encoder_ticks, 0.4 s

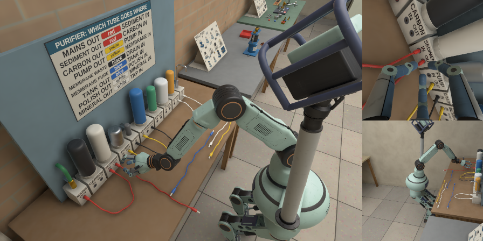R joints -34 37 103 33 -36 35, 595 342 890, 85 24 -47, 46 -77 45, 26, tips 0 -21 147, 18 11 147, -18 11 147. Torso joints 204. Base. Camera 48 754 1766, 37 -63 -68, -86 -51 0
1661,2466,3224,2427,1642,2443,26,0,-21,147,18,11,147,-18,11,147,204,0,0,2048

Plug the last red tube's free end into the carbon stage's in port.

1711,2389,3202,2307,1941,2429,27,0,-21,146,18,11,147,-19,11,147,204,0,0,2048
